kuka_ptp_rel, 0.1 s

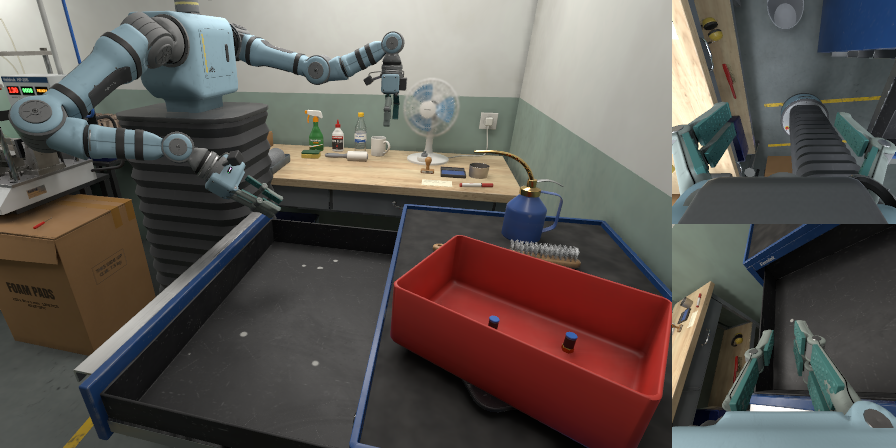R joints -36 57 130 -154 28 57, 343 -275 1009, 74 31 -60, -1 -88 -47, 26. L joints 69 0 46 0 -115 0, 552 212 1116, 0 0 -100, 0 -100 0, 120. Torso joints 485. Camera 689 -1040 1339, -22 88 -42, 97 24 -1

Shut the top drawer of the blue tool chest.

R: PTP_REL {A1 -3.81, A2 0.07, A3 1.96, A4 -1.47, A5 -0.83, A6 -0.24}
